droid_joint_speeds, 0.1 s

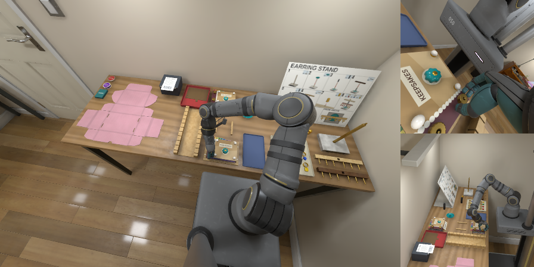R joints 17 57 58 108 -29 76 -134, 294 167 41, 0 0 -100, -98 -19 0, 27, tips 13 19 105, 18 59 105, 4 59 105. Torso joints 553. Base. Head 9 60. Camera 6 170 709, 50 8 -86, 16 -99 0

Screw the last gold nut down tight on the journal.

[0.00, 0.00, 0.00, 0.00, 0.00, 0.00, 0.00, 0.71, 0.001, 0.036, 0.000, 0.000, -0.023, 0.001, 0.000, -0.022, 0.000, 0.000, 0.000, 0.000, 0.00, 0.00, 0.00]
